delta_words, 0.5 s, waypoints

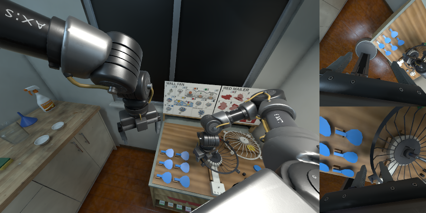R 252 661 309, 5 100 2, 94 -5 35, 36. L -67 336 245, 0 100 0, 93 0 37, 110. Base. Head -22 39. Camera 1638, 0 63 78, 100 0 0

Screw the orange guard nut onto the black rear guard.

R right 28 up 50 away 55 ccw 17 L right 0 B500500500
